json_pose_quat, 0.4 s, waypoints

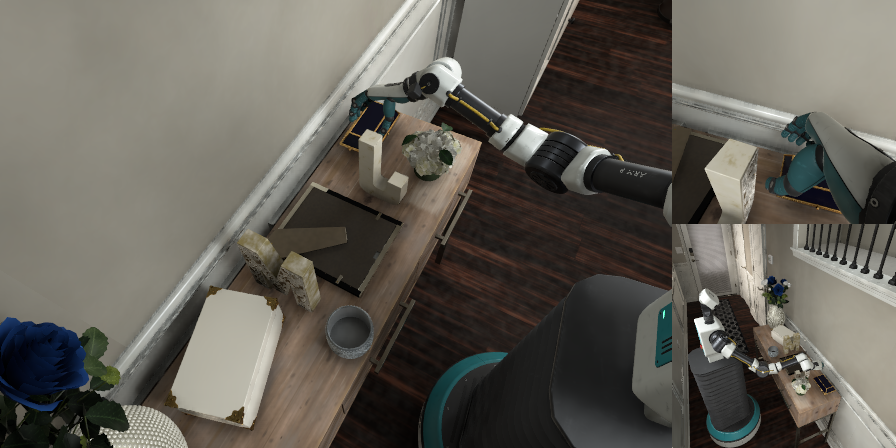R 659 -429 953, 27 41 -87, 96 -22 19, 67, tips 15 6 125, 21 88 125, 4 88 125, -12 89 122, -27 89 109. Base. Camera 377 319 1798, 24 -46 -86, -92 -39 -6
{"arm": {"position": [0.659, -0.429, 0.953], "rotation": [0.075, -0.741, -0.620, -0.245], "gripper": 0.067, "thumb": [0.015, 0.006, 0.125], "index": [0.021, 0.088, 0.125], "middle": [0.004, 0.088, 0.125], "ring": [-0.012, 0.089, 0.122], "little": [-0.027, 0.089, 0.109]}, "base": [0.000, 0.000, 0.000]}

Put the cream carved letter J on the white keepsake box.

{"arm": {"position": [0.619, -0.421, 0.997], "rotation": [0.295, -0.679, -0.572, -0.352], "gripper": 0.068, "thumb": [0.015, 0.005, 0.125], "middle": [0.004, 0.089, 0.125], "little": [-0.028, 0.092, 0.109]}}
